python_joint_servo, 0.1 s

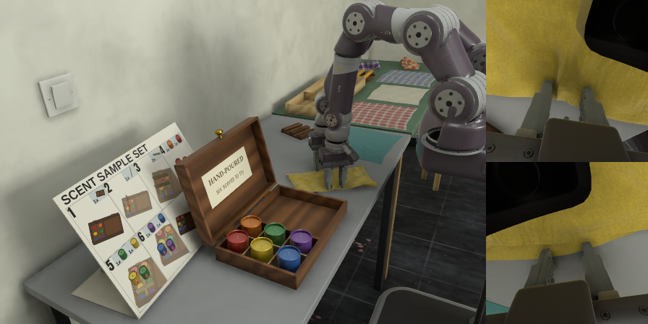R joints -25 49 25 83 2 23 -103, 438 -7 13, -1 1 -100, 81 59 0, 37. L joints -17 33 40 100 4 7 -37, 364 92 14, 0 -1 -100, -77 -64 0, 36. Torso joints 733. Base. Camera 16 1147 650, 49 -75 -45, -85 -52 -6
right.servo_j([-0.442, 0.854, 0.431, 1.453, 0.030, 0.406, -1.790])
right.gripper.move(0.037)
left.servo_j([-0.304, 0.584, 0.692, 1.741, 0.069, 0.119, -0.637])
left.gripper.move(0.036)
torso.move(0.733)
base.move(0.000, 0.000, 0.000)

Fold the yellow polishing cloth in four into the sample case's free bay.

right.servo_j([-0.442, 0.862, 0.433, 1.448, 0.032, 0.403, -1.791])
right.gripper.move(0.027)
left.servo_j([-0.302, 0.591, 0.694, 1.736, 0.073, 0.117, -0.638])
left.gripper.move(0.028)
